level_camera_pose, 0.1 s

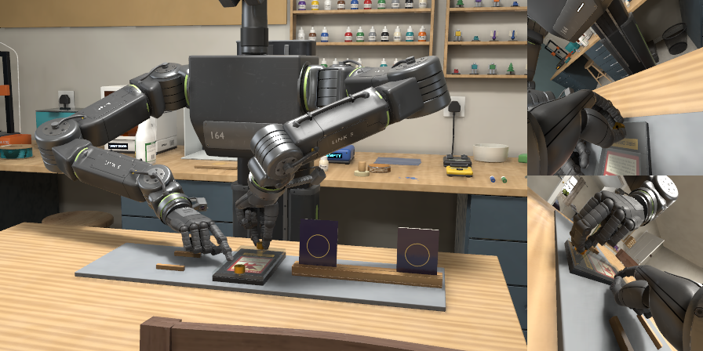R -93 349 1095, 26 89 -37, 51 -45 -73, 0, tips 28 65 79, 24 92 102, 4 34 54, -8 32 50, -19 31 46. L 0 316 1131, 0 100 0, 34 0 -94, 8, tips 14 -30 104, 20 -49 104, 4 -52 104, -8 -36 47, -18 -35 43. Base. Camera 354, 0 17 99, 100 0 0
R477587524526589463551455427000t500500500i500500500m500500500r500500500l500500500 L500579533500600500534500406008t500500500i500500500m500500500r500500500l500500500 B500500500

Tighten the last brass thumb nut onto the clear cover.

R476589524525590465551457426000t500501500i498484504r500500501 L499578533500600500510500401000t501500500i500499500m500499500r500501500
